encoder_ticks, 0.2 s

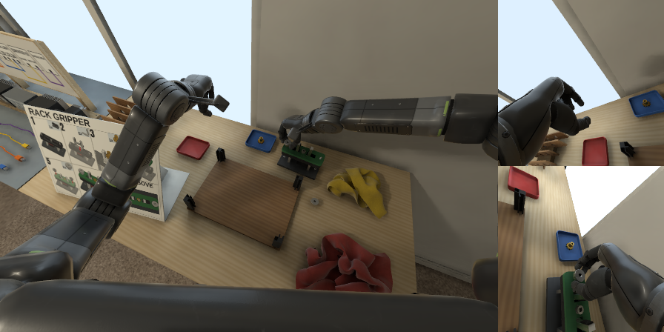R joints 93 37 -117 95 63 -32 42, 531 -121 98, 0 -1 -100, 83 56 0, 21, tips 16 30 124, 24 66 125, 6 66 126, -10 40 63, -22 39 57. L joints 39 23 -29 121 15 -88 33, 522 129 257, 35 -7 -93, -93 11 -36, 13, tips 15 -27 124, 15 -66 125, 6 -44 74, -10 -40 66, -21 -39 60. Torso joints 343. Base. Head 2 55. Camera 70 2 623, 56 2 -83, 4 -100 0
3106,2472,715,3124,2767,1679,2522,21,16,30,124,24,66,125,6,66,126,-10,40,63,-22,39,57,2496,2315,1718,3420,2222,1046,2425,13,15,-27,124,15,-66,125,6,-44,74,-10,-40,66,-21,-39,60,343,0,0,2048,2072,2675

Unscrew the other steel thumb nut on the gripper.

3088,2474,746,3141,2692,1618,2637,25,16,26,124,24,68,125,6,67,125,-10,40,64,-22,39,57,2497,2314,1718,3421,2222,1044,2425,13,15,-27,124,15,-67,125,6,-44,73,-10,-40,66,-21,-39,60,342,0,0,2048,2072,2674
